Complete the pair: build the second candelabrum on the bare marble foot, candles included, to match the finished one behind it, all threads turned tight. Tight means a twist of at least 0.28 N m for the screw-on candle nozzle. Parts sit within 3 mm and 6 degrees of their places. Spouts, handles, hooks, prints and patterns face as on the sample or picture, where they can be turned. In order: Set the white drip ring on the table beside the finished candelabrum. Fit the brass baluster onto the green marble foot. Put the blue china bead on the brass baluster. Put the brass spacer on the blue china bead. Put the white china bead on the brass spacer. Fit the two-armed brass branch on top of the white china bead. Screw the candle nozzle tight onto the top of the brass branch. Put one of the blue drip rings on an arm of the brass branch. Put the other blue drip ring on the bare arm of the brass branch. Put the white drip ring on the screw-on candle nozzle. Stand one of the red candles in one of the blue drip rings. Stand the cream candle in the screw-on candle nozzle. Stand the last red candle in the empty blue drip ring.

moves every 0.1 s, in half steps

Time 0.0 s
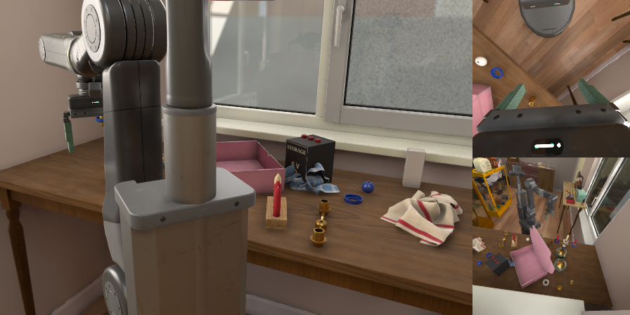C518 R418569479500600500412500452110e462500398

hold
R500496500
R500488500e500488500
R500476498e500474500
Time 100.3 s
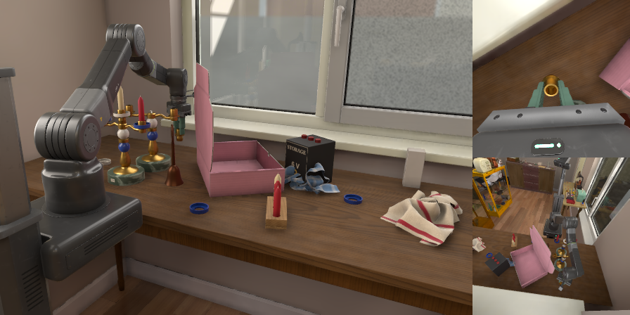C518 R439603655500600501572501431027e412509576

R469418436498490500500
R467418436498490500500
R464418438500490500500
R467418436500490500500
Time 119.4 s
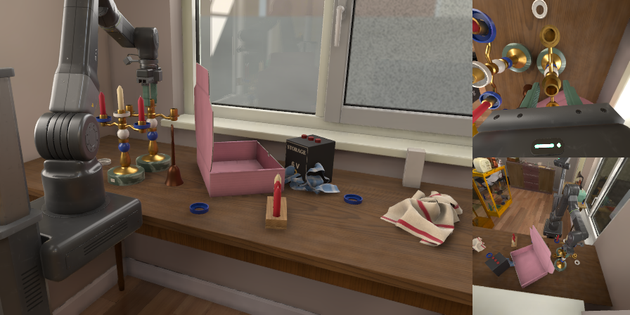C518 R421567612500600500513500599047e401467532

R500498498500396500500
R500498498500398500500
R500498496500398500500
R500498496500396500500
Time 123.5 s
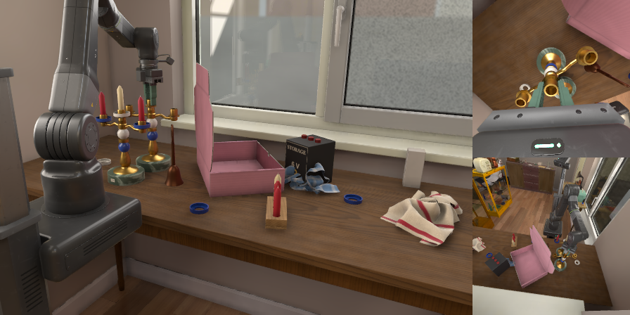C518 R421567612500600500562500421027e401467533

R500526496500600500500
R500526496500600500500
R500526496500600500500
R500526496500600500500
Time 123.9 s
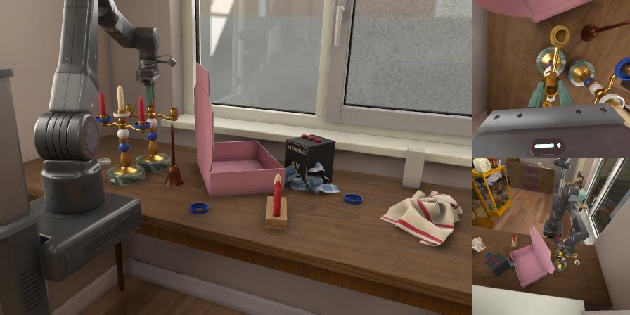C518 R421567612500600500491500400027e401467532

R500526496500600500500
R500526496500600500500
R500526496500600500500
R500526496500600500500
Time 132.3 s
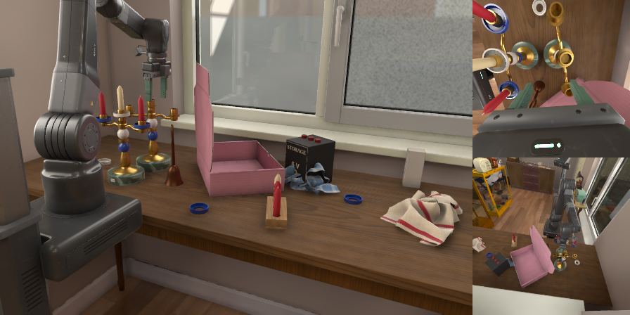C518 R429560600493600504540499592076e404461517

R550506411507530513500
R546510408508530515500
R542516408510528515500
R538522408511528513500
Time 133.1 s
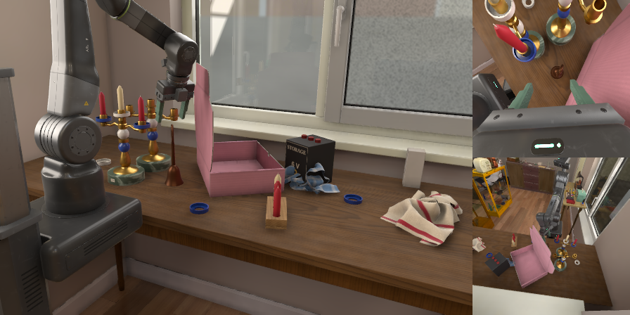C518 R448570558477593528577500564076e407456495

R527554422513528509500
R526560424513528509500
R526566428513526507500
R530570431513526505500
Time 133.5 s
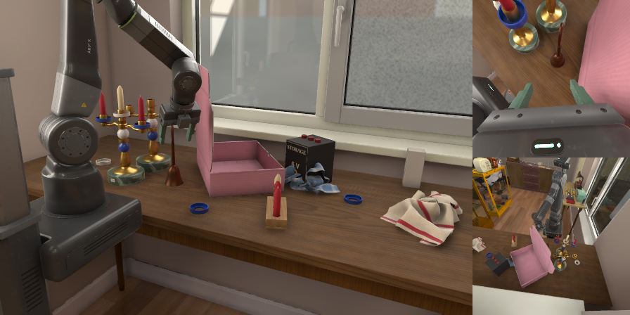C518 R455584541478587543589500546076e415457495

R533570435511524505500
R539572440511520505500
R544574444512518503500
R548572449512516503500
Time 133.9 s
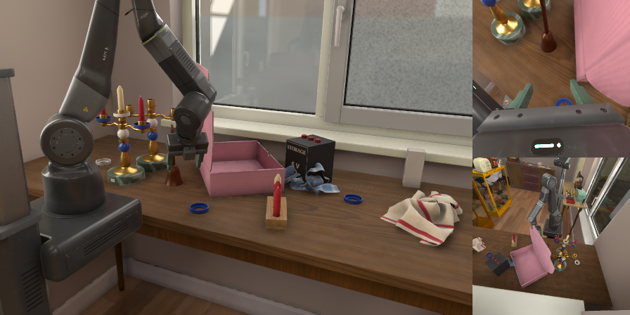C518 R464600528483582555595500530076e440464496

R547566455510510503500
R544560463510508501500
R531542475506506501500
R518524486502502500500
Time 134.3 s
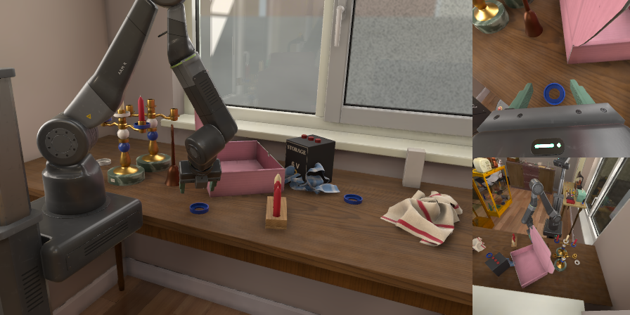C518 R473612520485577562597500524076e462476490

R507510495
hold
hold
hold
hold
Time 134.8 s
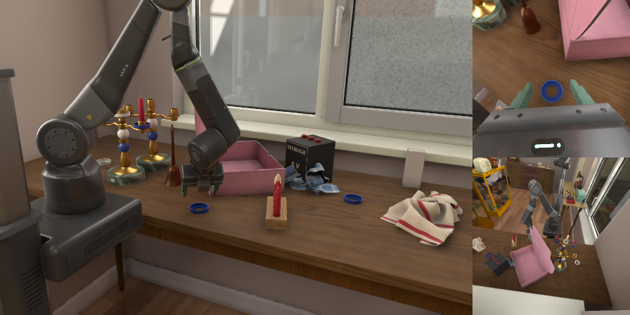C518 R474614519485577562597500524076e463477489

R496500502
R496500504
hold
hold
hold
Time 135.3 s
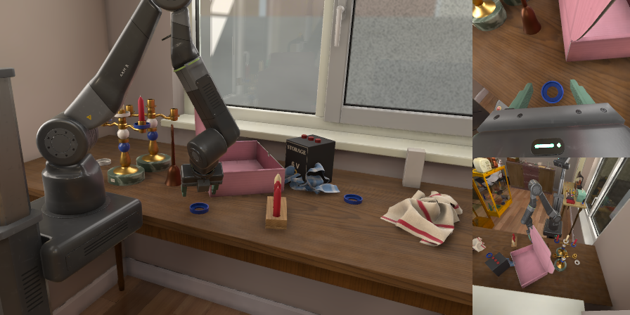C518 R474614519485577562597500524076e463477490

R498510500502502500500
R498524500
R498536498
R498542500
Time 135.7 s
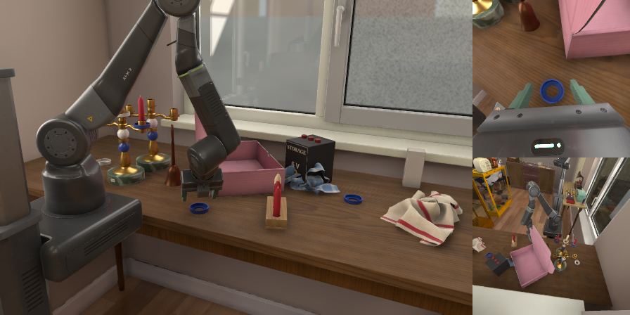C518 R474618519485576563597500523076e469481489

R498536500
R498524500
R498512500
hold
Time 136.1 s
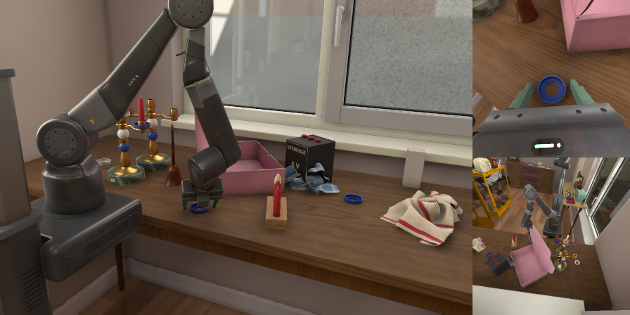C518 R474625519485576563597500523076e474487489

hold
R498498500500500500460
R498500500500500500460
R498500502500500500460
R500500502
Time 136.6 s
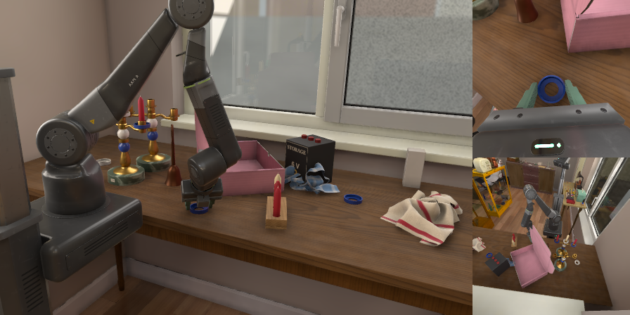C518 R474625519485576563597500523055e475487489

R500500500500500500460
R498500500500500500490
R498500500500500500490
R498500500500500500490
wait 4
R498486500
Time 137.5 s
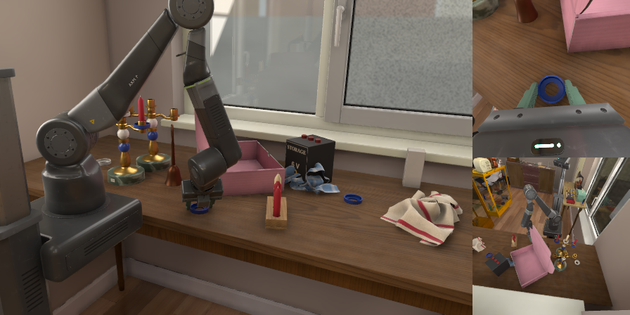C518 R474625519485576563597500523054e475487489

R496470502
R481446510
R466426518
R453416523
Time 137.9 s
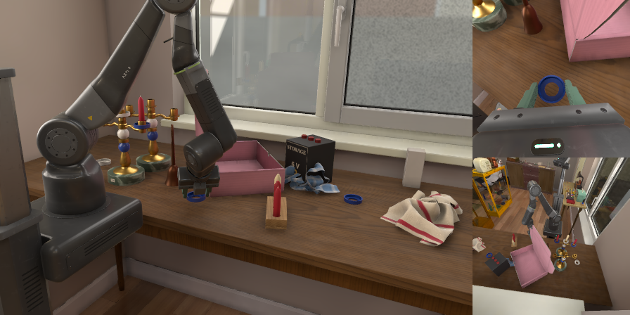C518 R472616520485576563597500523054e463477491

R447412528
R444412530
R442412530
R442410530
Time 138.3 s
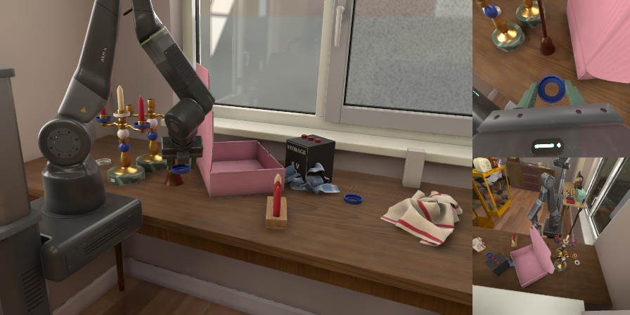C518 R459595527485576563597500523054e434461492

R442412534
R445416542
R450420553
R456428568
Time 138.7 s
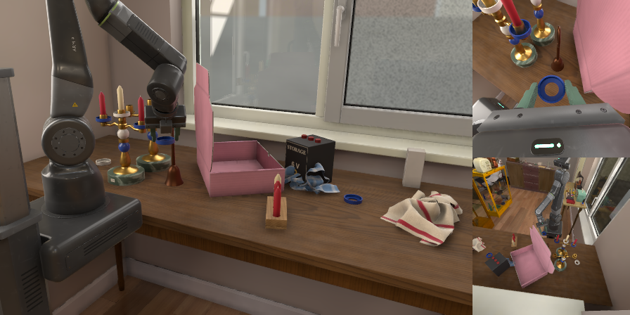C518 R447576536485577563597500523054e401455485

R465438581500500500500
R478454592
R487470603
R496484608
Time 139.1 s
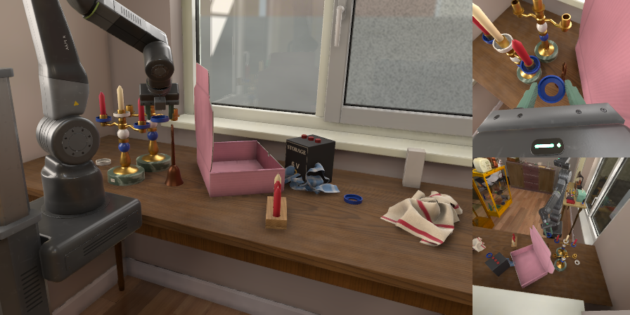C518 R441566553485577562597500523054e394455479

R504494611
R508500612
R508502610
R508502610
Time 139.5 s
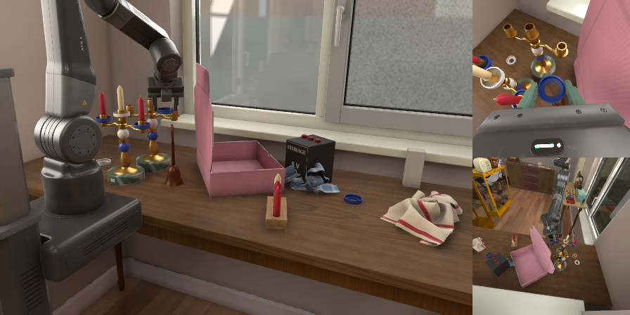C518 R441564580485577562597500523054e404456492

R508502608
R509502602
R508502591
R507502565
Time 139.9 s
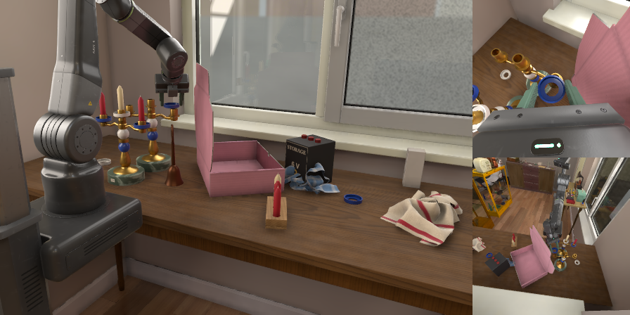C518 R442564603485577562597500523054e410458507

R504502539
R502500516
hold
hold
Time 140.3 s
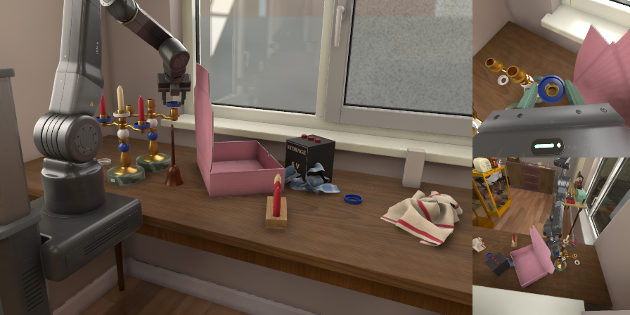C518 R442564609485577563597500523054e411460511

hold
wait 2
R500500496
hold
R500498496
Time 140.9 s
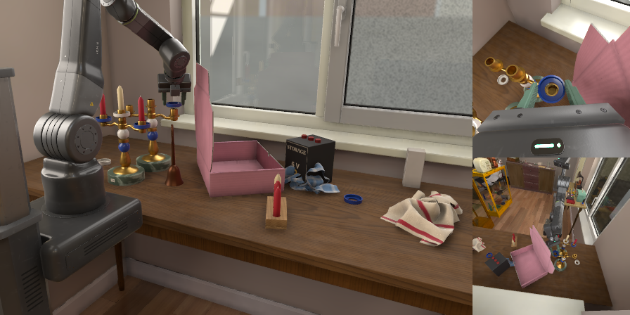C518 R443564608485577563597500523054e411460511

hold
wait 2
R498502500
R498506500
R498508498
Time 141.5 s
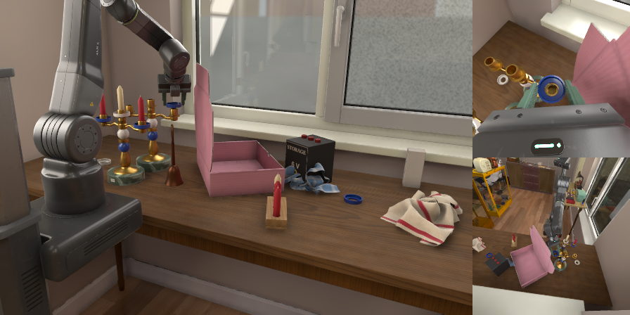C518 R443565608485577563597500523054e411460512

R500508498
R500508498
R500508498
R500508498
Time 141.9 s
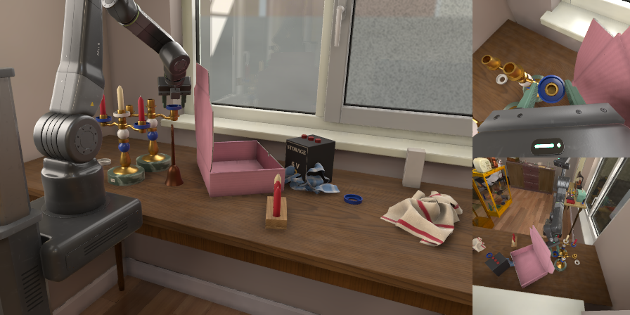C518 R443567608485577563597500523054e412460513

R498508498
R498514498
R498520498
R500520500
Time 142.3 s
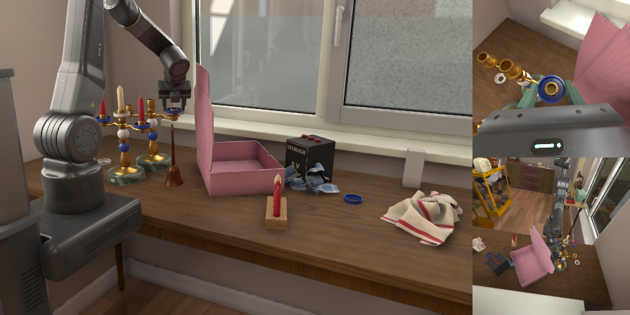C518 R443570608485577563597500523054e413461515

R500516500500500500519
hold
R498502498
hold
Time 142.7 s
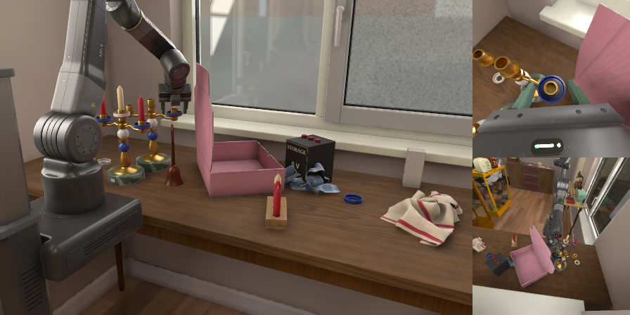C518 R443573608485577563597500523074e413461516

hold
hold
R500486498
R500470496500500500503
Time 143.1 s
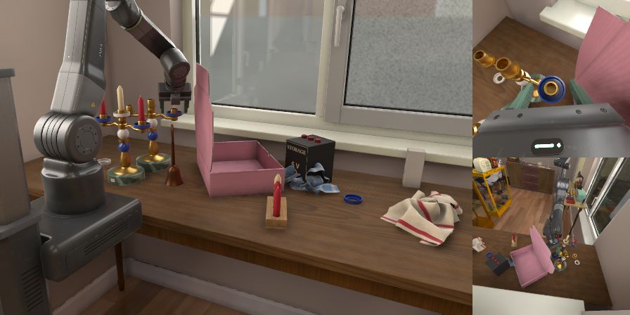C518 R443571608485577562597500523073e413461516

R503448486498504500500
R507428475496510498500
R508412463494514497500
R511406455492516499500
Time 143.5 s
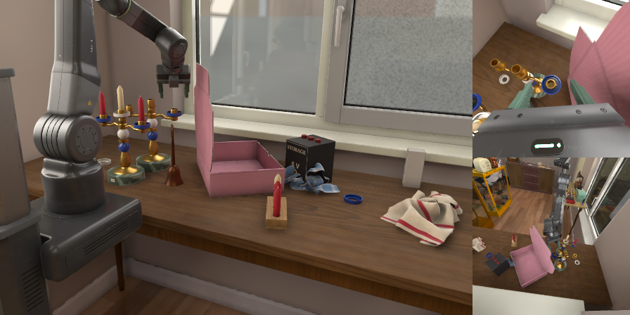C518 R445554602491579561599500515076e407457503

R515404453492518499500
R517406454492520499500
R521408452490520499500
R527412451490520501500
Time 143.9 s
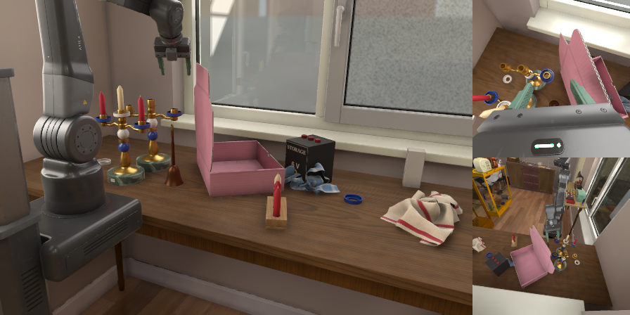C518 R448536593499583556600500502076e400455487

R542418450492518501500
R558430450492518499500
R573448454492516499500
R587464457492512501500
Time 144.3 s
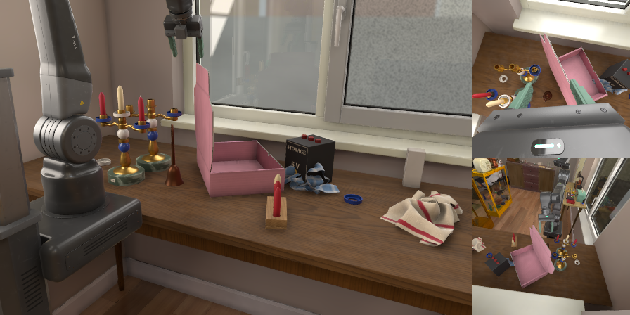C518 R463519580507586550599500487076e398455482

R596486464494508501500
R600504471496504500500
R601516475498502500500
R599526475498502500500
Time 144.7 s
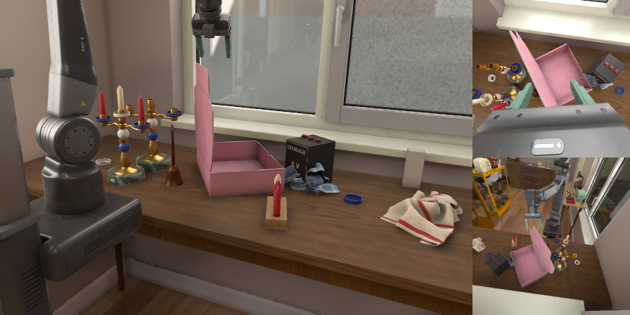C518 R486521574507588548599501484076e405456491

R597534474498502500500
R593540474498504500500
R589546473
R587552475498502498500
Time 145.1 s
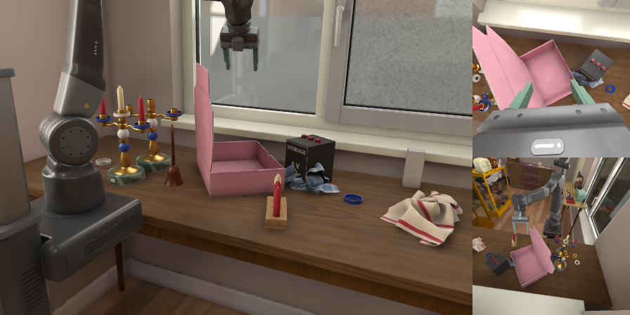C518 R504529569508588547598501482076e419458499

R583558475
R581560475498504500500
R577564474
R573568474498502500500
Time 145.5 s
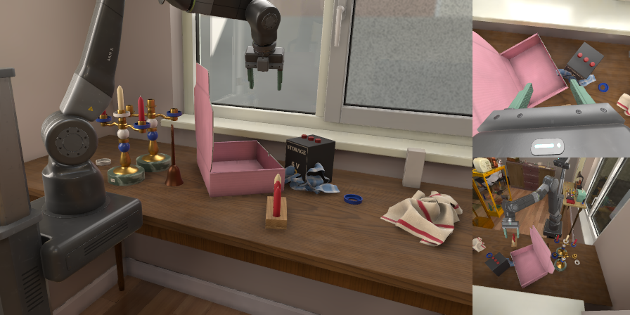C518 R523543564508589545598501481076e435464505

R571568476498504498500
R571570476
R569570475498502500500
R569572473498504500500
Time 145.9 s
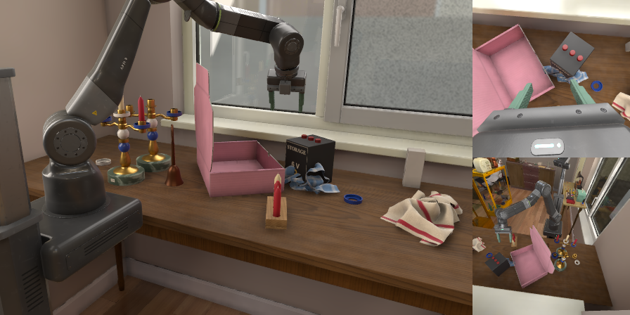C518 R542561558509589544598500478076e451472509

R569572475
R569570475498502500500
R571570474498504500500
R569572475
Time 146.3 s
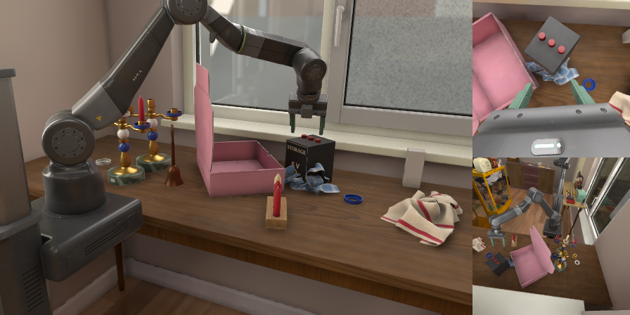C518 R559578552510590542597501476076e467484511

R569570475
R569570475498502500500
R569572473498504500500
R569572473498504500500
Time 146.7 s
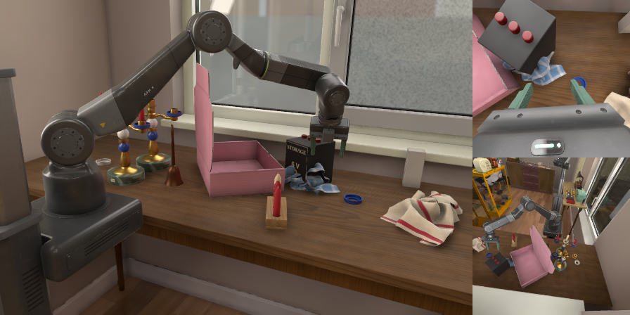C518 R575594547510591541597501474076e482501511

R571570474498504498500
R569570475498504498500
R563566477
R557558478498502500500
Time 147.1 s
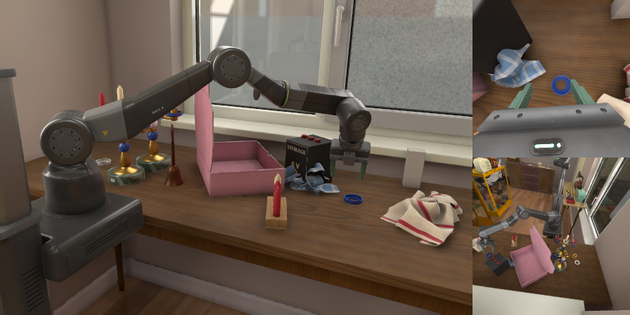C518 R590610542511591540596500472076e495522510

R540540484
R523522492
R509506495500502498500
hold
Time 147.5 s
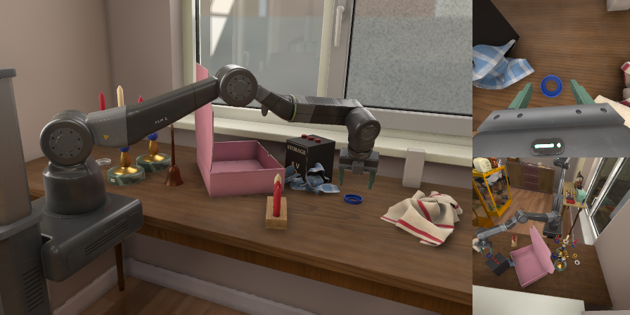C518 R595615540511591539596500472076e499534510

hold
hold
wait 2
R496496500
R494496501
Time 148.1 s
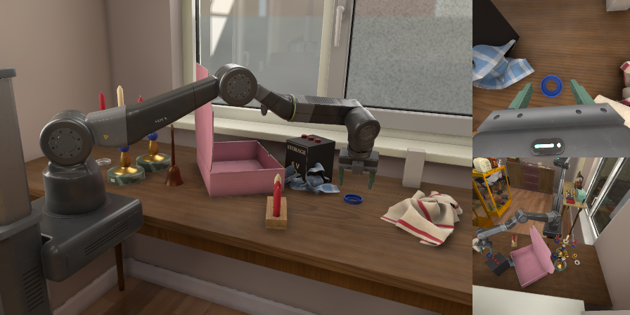C518 R595614540512591539596500471076e499533510

hold
hold
hold
R498510498
R498524498
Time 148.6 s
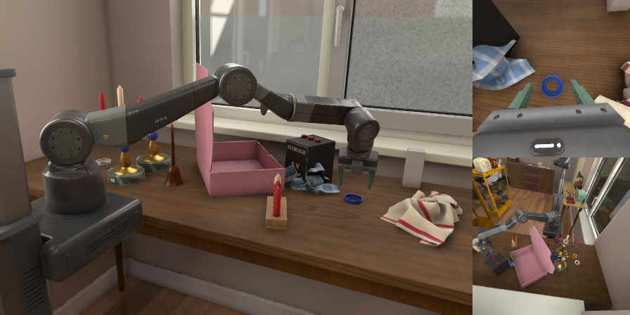C518 R595615541512591539596500471076e499533510

R498536498
R498540498
R496534500
R496522500
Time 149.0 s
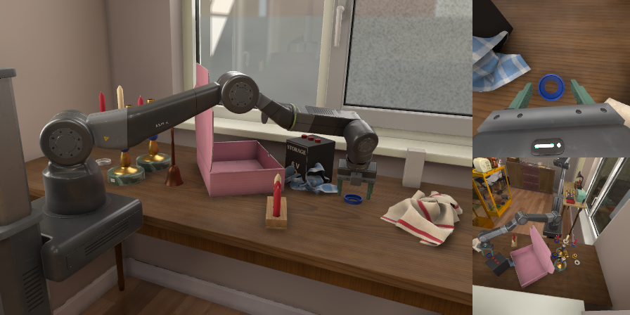C518 R595624540512591539596500471076e500538510

R496508500
hold
hold
R498498500500500500460
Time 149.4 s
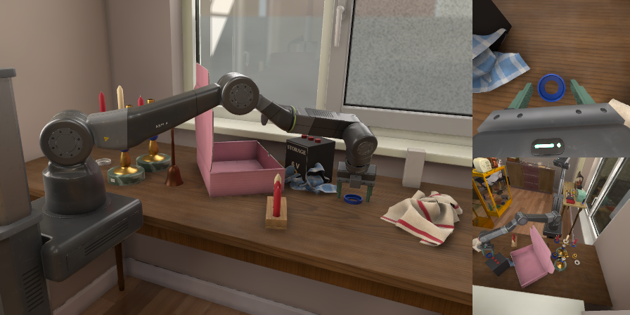C518 R595625540512591539596500471076e500539510

R498500500500500500460
R498500498500500500460
hold
R496498500500500500460
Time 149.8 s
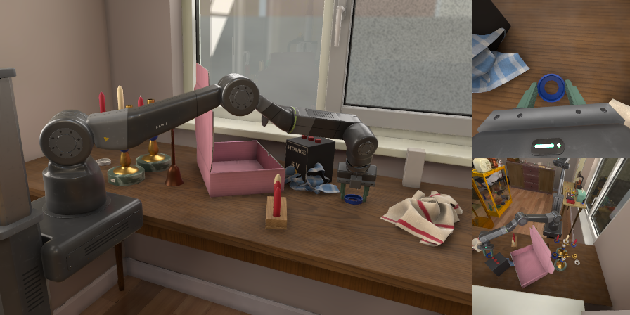C518 R595626540512591539596500471055e501539510

R496498500500500500490
R496498500500500500490
R498498498500500500490
hold
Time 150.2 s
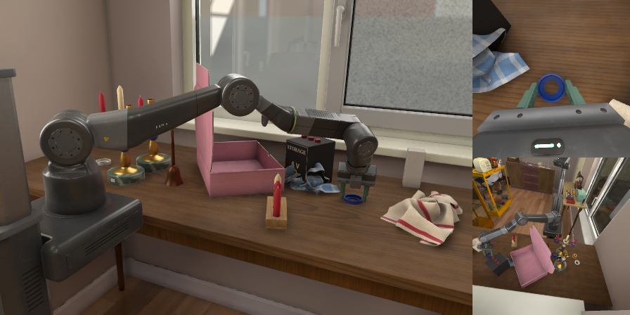C518 R595626540511591539596500471055e501540510

hold
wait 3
R496484500
R494468501
R481452504502494498500
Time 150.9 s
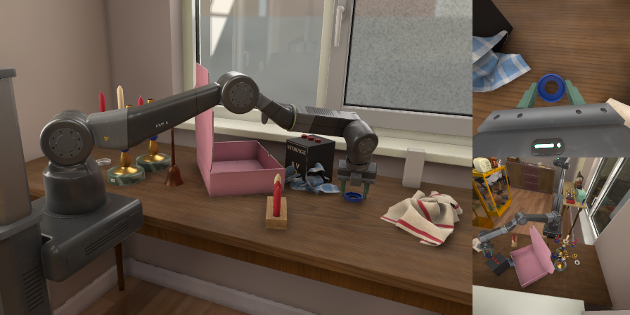C518 R595623540511591539596500471055e500537510

R467440508502488498500
R450424513502482500500
R438414517502476500500
R431412521502474500500
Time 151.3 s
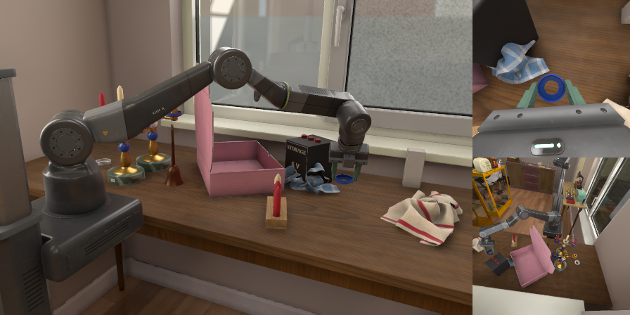C518 R585607543507591542599500484055e494520510

R431412523502474500500
R431414521504474500500
R429414521504474500500
R427414520502474502500
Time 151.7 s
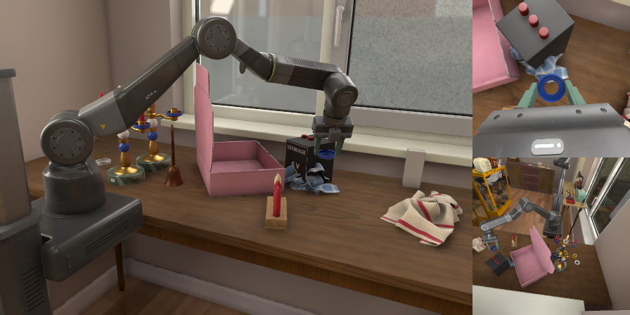C518 R570589548499590544600499504055e484502510

R427414522502474502500
R427418524502472500500
R425420524502472500500
R423422528502472502500
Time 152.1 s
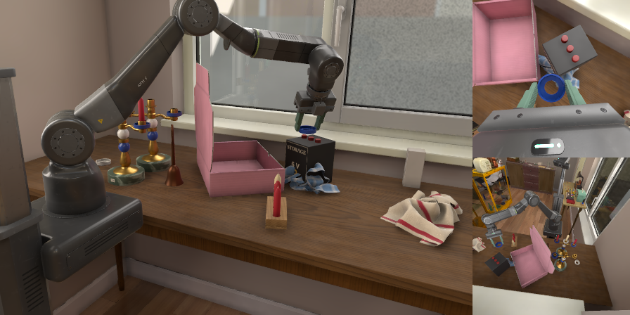C518 R554571553489589544597499525055e472489510

R423424528500470502500
R420426530500470500500
R418426529500470500500
R418428531500468500500
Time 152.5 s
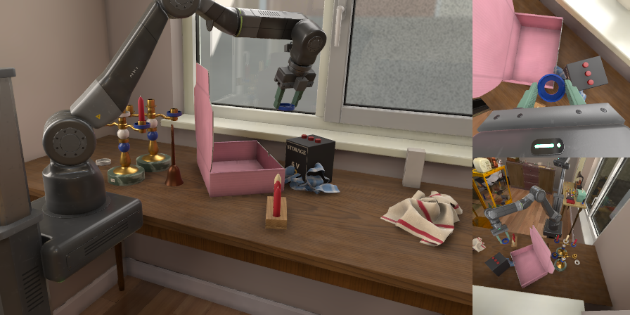C518 R537554560479589541589500546055e461480512

R418432531500468500500
R416436533498470500500
R414436535498468500500
R412440537498466500500
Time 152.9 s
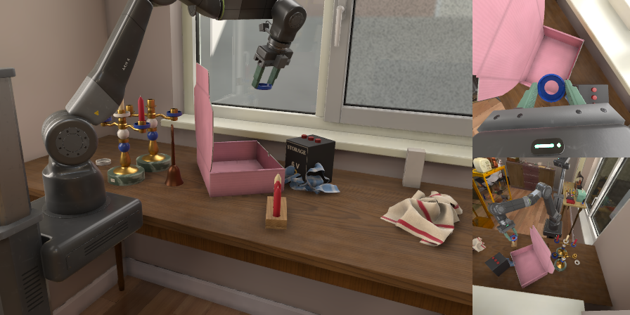C518 R518540567471590533575500566055e449473514

R412442537498468498500
R410446536498468498500
R408448536498468498500
R407452538498468498500
